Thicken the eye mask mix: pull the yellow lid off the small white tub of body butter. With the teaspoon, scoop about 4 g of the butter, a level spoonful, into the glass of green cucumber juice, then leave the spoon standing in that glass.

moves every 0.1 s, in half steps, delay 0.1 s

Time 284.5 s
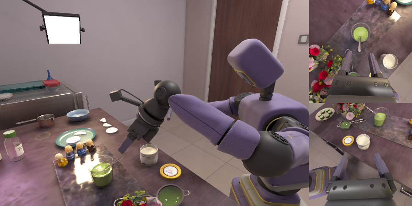C519 R504572408477550416404500526067e556585461 L482564352441580510528508596048e554549319

L530456496
L519474498
hold
hold
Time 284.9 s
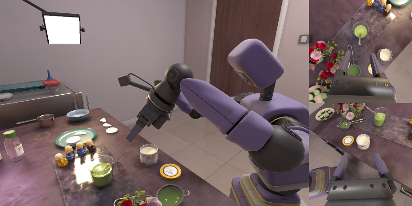C519 R504572408477550416404500526067e556585461 L486558351441580510528508596048e555547318

hold
hold
hold
hold
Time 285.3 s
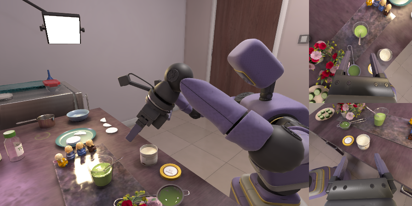C519 R504572408477550416404500526067e556585461 L486558351441580510528508596048e555547318

hold
hold
hold
hold
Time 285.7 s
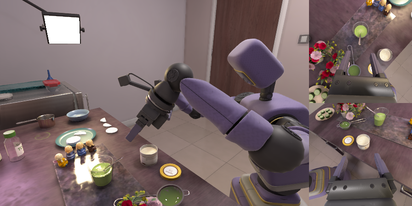C519 R504572408477550416404500526067e556585461 L486558351441580510528508596048e555547318

hold
hold
hold
hold
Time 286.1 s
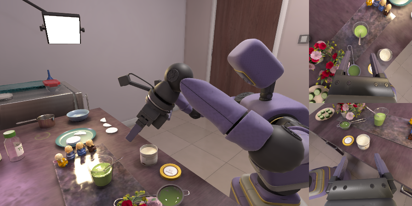C519 R504572408477550416404500526067e556585461 L486558351441580510528508596048e555547318

hold
hold
hold
hold
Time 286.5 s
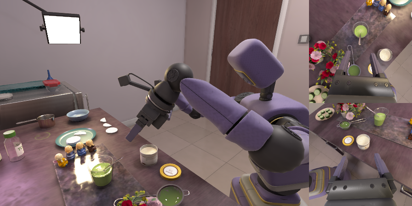C519 R504572408477550416404500526067e556585461 L486558351441580510528508596048e555547318

done
